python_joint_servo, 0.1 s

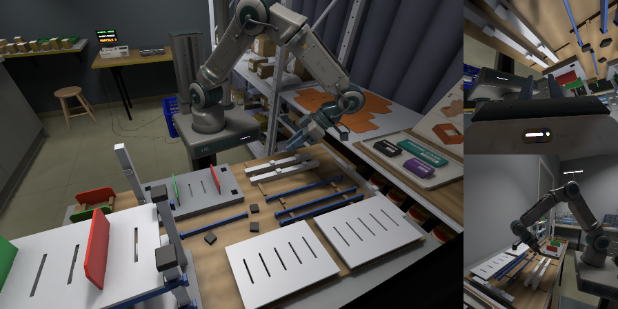R joints -19 35 17 98 -22 87 -4, 435 160 980, -34 -52 -79, 77 -64 8, 30. Torso joints 513. Base. Camera 881 -272 1420, -70 33 -63, 44 90 -1
arm.servo_j([-0.331, 0.604, 0.297, 1.711, -0.383, 1.510, -0.061])
arm.gripper.move(0.030)
torso.move(0.513)
base.move(0.000, 0.000, 0.000)

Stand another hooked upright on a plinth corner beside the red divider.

arm.servo_j([-0.420, 0.728, 0.327, 1.686, -0.532, 1.532, -0.186])
